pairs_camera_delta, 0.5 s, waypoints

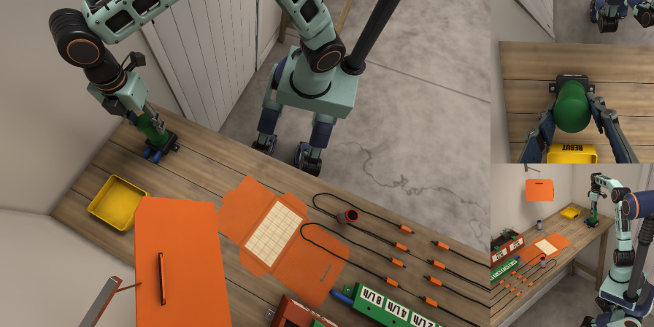R -269 -106 639, 3 36 93, 98 15 -9, 50. Base. Camera 668, -3 -34 -94

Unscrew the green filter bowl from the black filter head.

position x=+1 y=-3 z=-1 rotation rx=-1.6 ry=-23.2 rz=-60.7 grip=-8 | base forward=+0 left=+0 turn_left=+0.0
